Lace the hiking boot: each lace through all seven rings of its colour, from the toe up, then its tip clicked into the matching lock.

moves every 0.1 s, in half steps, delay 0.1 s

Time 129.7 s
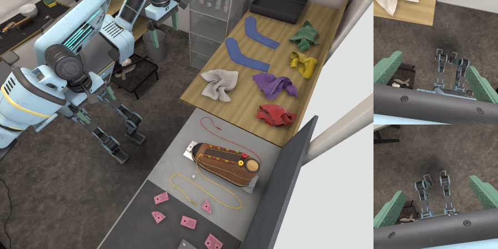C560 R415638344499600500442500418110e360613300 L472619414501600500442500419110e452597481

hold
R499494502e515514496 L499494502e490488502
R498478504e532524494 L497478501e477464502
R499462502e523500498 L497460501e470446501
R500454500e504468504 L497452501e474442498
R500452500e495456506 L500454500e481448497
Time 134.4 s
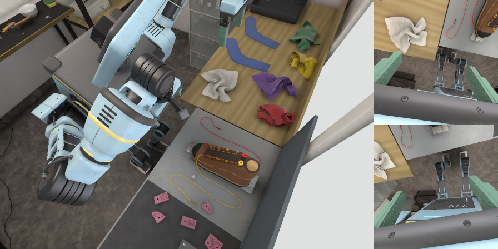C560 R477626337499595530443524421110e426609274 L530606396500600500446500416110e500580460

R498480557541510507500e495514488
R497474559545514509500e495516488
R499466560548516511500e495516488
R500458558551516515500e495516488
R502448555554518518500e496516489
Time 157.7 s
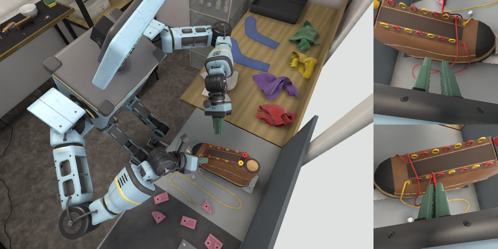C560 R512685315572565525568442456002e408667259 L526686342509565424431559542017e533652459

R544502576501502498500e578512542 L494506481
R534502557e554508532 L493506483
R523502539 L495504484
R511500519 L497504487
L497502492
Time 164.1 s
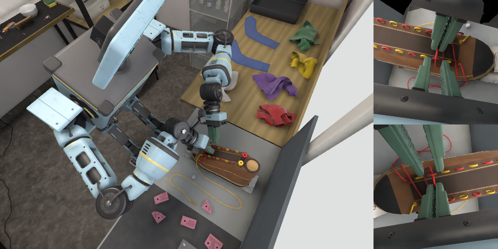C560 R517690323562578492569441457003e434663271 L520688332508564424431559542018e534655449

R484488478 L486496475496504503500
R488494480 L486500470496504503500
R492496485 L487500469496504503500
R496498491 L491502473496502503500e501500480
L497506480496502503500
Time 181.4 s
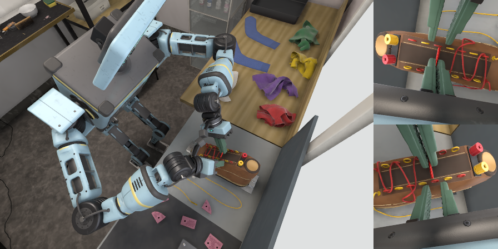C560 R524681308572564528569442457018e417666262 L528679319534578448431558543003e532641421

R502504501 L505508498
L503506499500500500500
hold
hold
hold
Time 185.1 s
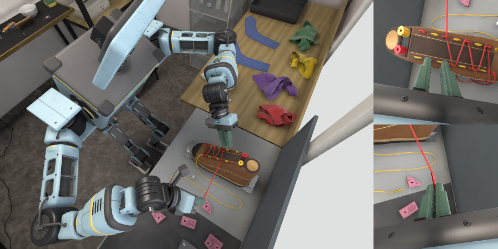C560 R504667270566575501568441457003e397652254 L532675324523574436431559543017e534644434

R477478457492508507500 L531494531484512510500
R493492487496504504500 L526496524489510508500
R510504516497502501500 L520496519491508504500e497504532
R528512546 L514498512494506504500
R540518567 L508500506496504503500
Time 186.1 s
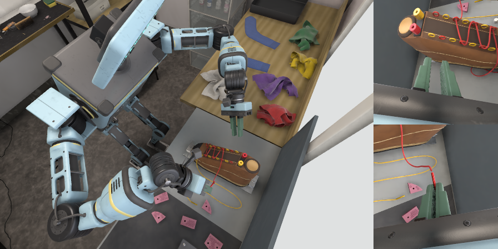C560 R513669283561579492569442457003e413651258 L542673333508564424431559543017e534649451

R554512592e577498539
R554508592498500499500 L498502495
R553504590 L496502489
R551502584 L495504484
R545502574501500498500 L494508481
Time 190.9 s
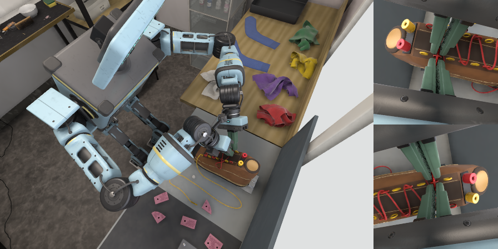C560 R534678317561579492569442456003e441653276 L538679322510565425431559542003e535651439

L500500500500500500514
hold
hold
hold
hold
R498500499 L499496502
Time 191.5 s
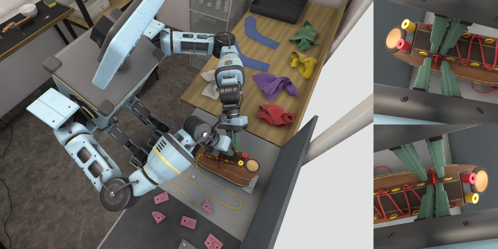C560 R535678317561579492569442456003e441653276 L538679322510565425431559542017e535651439

R496498496 L496492503
R494496490 L490484506
R489494486 L483478507
R484490483 L484480501
R481484479 L487488491499502502500
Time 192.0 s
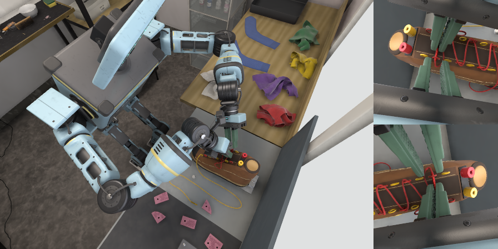C560 R533677315561579492569442456003e440653274 L536676323510565425431559542017e535650440

R482484478 L487496478496504503500
R486490479 L488498471494506504500
R490496484 L489498470494506504500
R495498488 L489500472494504504500
R496498494 L494504477
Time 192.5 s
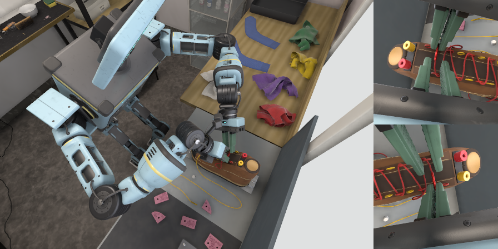C560 R529674309561579492569442456003e435652270 L532674317505563422431559543017e534651436

L499508484497502501500
R498500499 L502508492
L504506497
L503504499
hold
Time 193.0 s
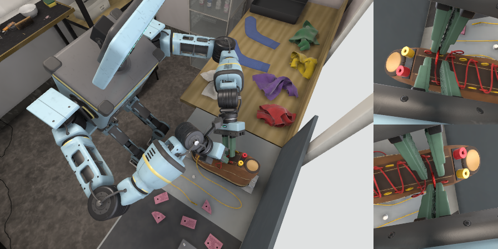C560 R528674308561579492569442456003e434652270 L532676314504561421431559542017e534652433

hold
hold
L498498499503498499500
L498498499504496497483
L498498499
hold
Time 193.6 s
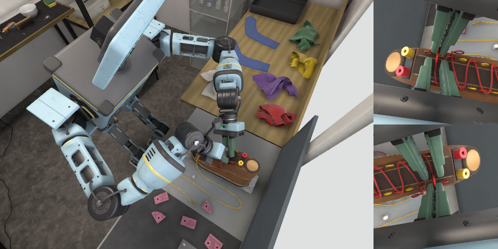C560 R528674309561579492569442456003e434652270 L532676313505562422431559542007e534652432

hold
R502500501500500500515
hold
R500500500
hold
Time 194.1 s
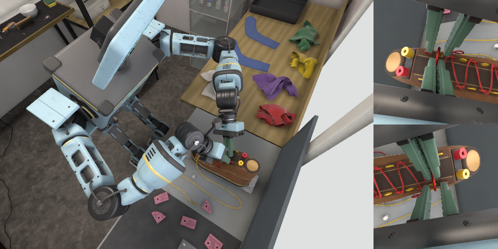C560 R528674309561579492569442456018e435652270 L532675313506562422431559542003e534652432

hold
R501500498504498497500 L500500500503500499500
R503500495507492495500 L500498500505498498500
R505500491515486492500 L504496500510492494500
R507496490522482487500 L508494502516486490500
R508496488526478484500 L507492504522482487500e496456469
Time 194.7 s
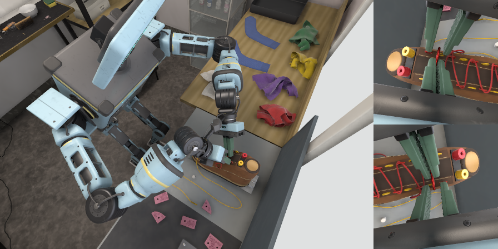C560 R529674308564577500569442457018e431654268 L532675314509565425431559543003e534650431

R509496487526478484500 L509490505526478484500e492452458
R509500487521482486500 L512490504526478484500e489454456
R509504491516486490500 L513494502525480486500
R510508494510490494500 L513498500520484488500
R507514495 L512506499513488491500
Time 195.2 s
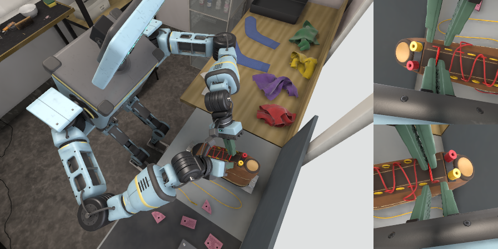C560 R531673304571565525569441457018e423662264 L535673314529576442431559543003e531638420

R506508496 L508508497
R503504499 L504506497
L503504499
R500502500
hold
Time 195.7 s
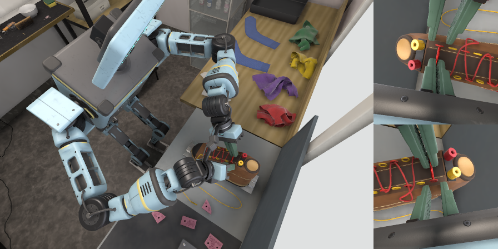C560 R533675303572563529569441457018e423664264 L537674314537579451431559543003e530637416

hold
L497502496
R501500503501502498500 L496502491
L494502486
L491504482499502502500
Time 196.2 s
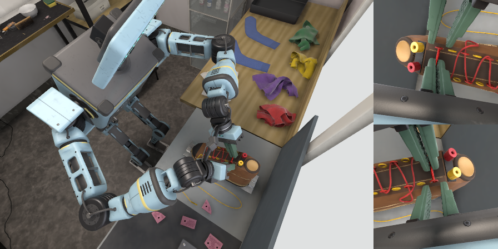C560 R533675304573563529568441457018e423664264 L536674313537579451431559543003e530637415

L493504483
L495502488
L498500495498500499500
hold
L500500500
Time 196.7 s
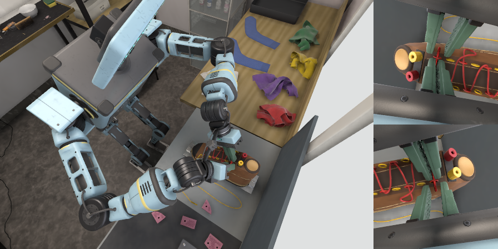C560 R533675304573563529568441457018e423664264 L535675310536579450431559543003e529638412

R500500500502500501482
hold
hold
hold
L500500500500500500514
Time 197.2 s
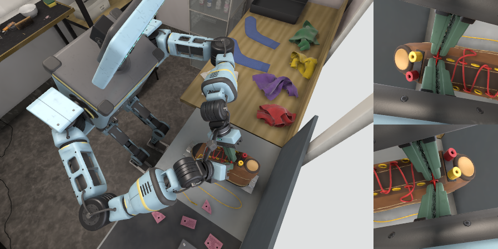C560 R533675303572563529568442456003e423664264 L535675310536579450431559543003e529638413

hold
hold
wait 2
R498500495
R495502488
R491504482 L497496501
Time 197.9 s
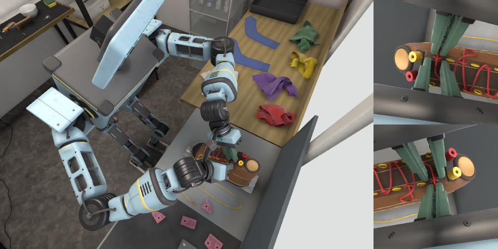C560 R533675303572563529568442456003e423664264 L535675310536579450431559543017e529638413

R488502476497500501500 L494492504
R486494470496500500500 L490484506
R484484465494500499500 L488478510
R477470457490500502500 L489476512
R470456449486502502500 L493478514
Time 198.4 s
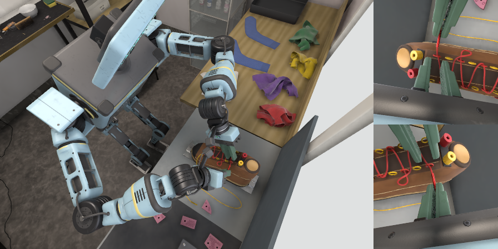C560 R529674296573563527568440458003e419663262 L533672311536579450431559543017e529636413

R466444438483502503500 L502482519
R463438432481502502500e470452480 L509486522e504486522
R460434428479502503500 L515488528
R458434427479502503500 L518488531
R459432426479502501500 L520486532499500502500
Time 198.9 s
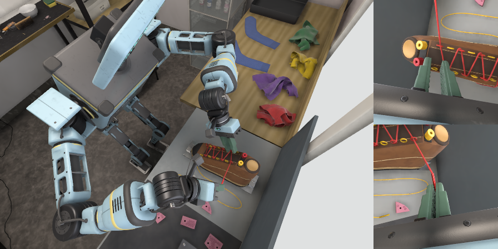C560 R519659280571568515569435467003e411653257 L534667316536579450431559543017e530633419

R457434425479502501500 L519486530499502502500
R458434427479502503500 L517488524498502504500
R461432426480502503500 L513490518496504504507
R460432428481502502500 L510492512492504507500
R458434427479502501500 L506492505491506509500
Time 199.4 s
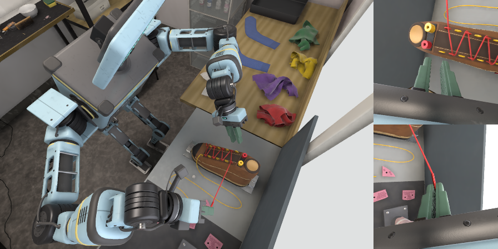C560 R508641260570571501570431480003e404643255 L539664324533578447431558543022e533634427

R458434427479502501500e477462497 L504494500490508511500
R458434427479502501500 L505494498489508512500
R458432427479502503500 L505492498487510513500
R459436430479504503500 L505492498486510515500
R464442439481502502500 L506490496485512517500
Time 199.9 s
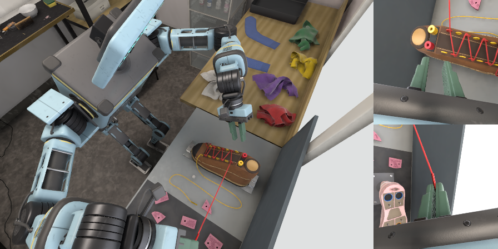C560 R497623241569571486571430492003e399633255 L540662324521575438428555542024e534638433

R472454450484502501500 L506490496482512518500
R481466463489502499500 L508488497480514521500
R488480478493502501500 L508486497480516521500
R498492495499500502500 L509486496478516522500
R508504511504498500500 L507486495478516522500
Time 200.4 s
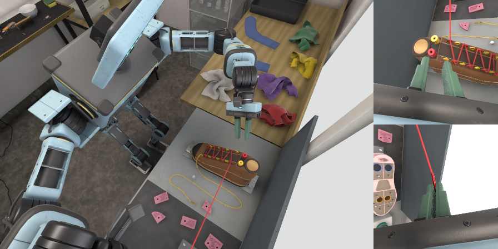C560 R490612229568569476571430500003e398628256 L542659324499566425424548543024e535645438

R518516527513496497500 L506488496478516522500
R528526543521496499500 L506486496478514522500
R538532557527494500500 L508488497480514521500
R544538567531490500500e525514504 L506488496481514520500e498524490
R549542572534490499500e525518504 L504490496482512518500e498522490
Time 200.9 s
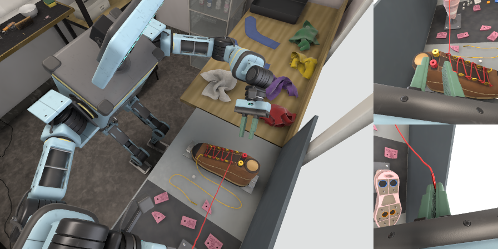C560 R495617237569571488571430492003e402630256 L544655323475546415421541545024e534656438

R548542574536490500500 L504490497486510515500e496524487
R547540575535490497500 L504490497487508513500
R547542575535490497500 L504492497487508512500
R548542574536490500500 L504496497490508511500
R550540574536490500500 L503496499491506509500
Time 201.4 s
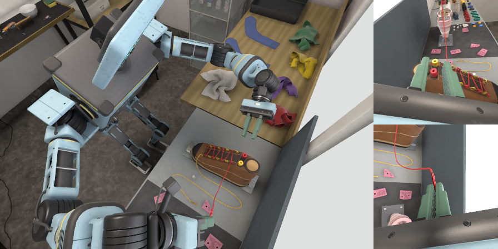C560 R509628257570569518572434477003e410637257 L546652322461530413420536548024e533662434

R549540576534492499500 L503496499494504508500
R546540577534492499500e532536512 L501496498495504506500
R545540574535490497500e531538514
R547542575537490498500 L500498500499502502500
R547540575534490499500
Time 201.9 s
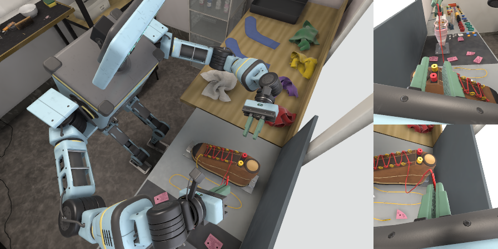C560 R522639278567558546574444463003e420647260 L546651322456522413420534549024e532664432

R548540578534490499500
R548538578534492499500 L499502497
R546538577534492499500 L496502494
R544536572534492499500e537544537 L494502490
R541534565530492497500e536538536 L492504485
